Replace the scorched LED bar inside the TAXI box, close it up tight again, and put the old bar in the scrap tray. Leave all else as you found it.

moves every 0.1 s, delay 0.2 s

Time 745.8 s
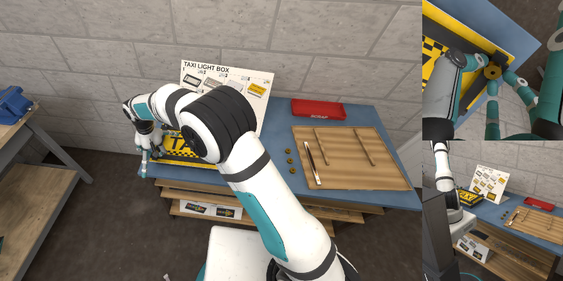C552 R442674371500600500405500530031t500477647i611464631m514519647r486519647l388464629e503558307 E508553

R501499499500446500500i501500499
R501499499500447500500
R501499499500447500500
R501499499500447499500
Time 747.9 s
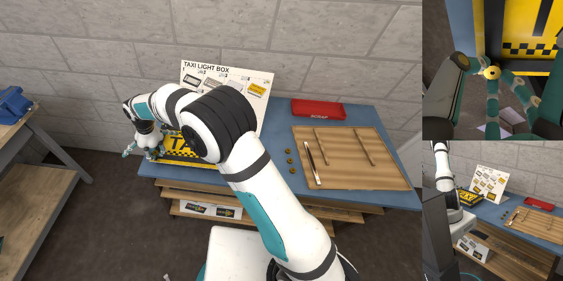C552 R442674371500600500546500411022t500481647i613463629m512515648r489516647l388464629e502559307 E508553

R501499499501545500500t500513492i494502505l506502505
R501498499500551500500t500512493i494502505l506502505
R501498499500552500500i494502505m492491493r505490494l506502505
R501498499500552500500i494502504l506502504
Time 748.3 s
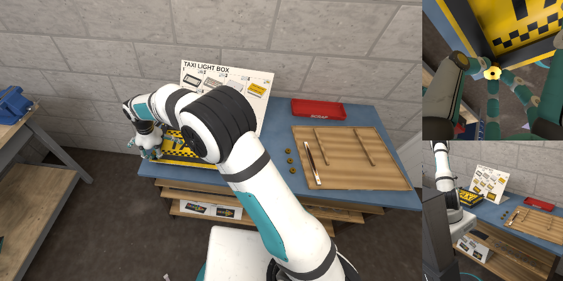C552 R442674371500600500488500401020t500482646i606466635m511514646r490515646l394466635e502559307 E508553

R501498499501553500500i494502504l506502504
R501498499501553500500i493502504l507502504
R501498499500552500500i493502504l507502504
R501498499500552500500i493502504l507502504
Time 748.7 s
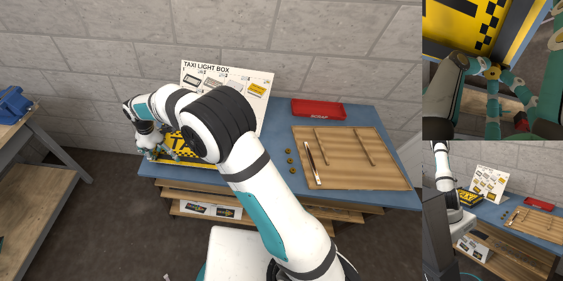C552 R442674371501600500422501438020t500482645i598468640m511515646r490515646l401468640e502559307 E508553

R501498499500552500500i494502503l506502503
R501498499501552500500i495502502l505502503
R501498499501552500500
R501498499500553501500
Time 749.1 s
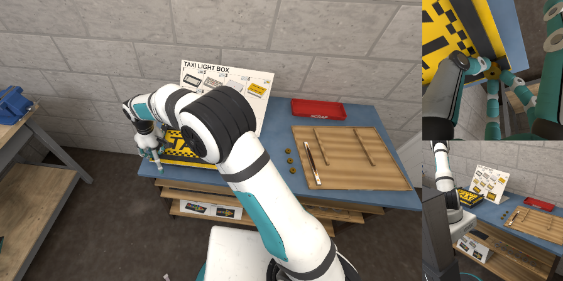C552 R442674371501600500401501510020t500482645i590471645m511515646r490515646l409470644e502559307 E508553

R501498499500553501500
R501498499500552500500
R501498499500552500500
R501498499500552500500
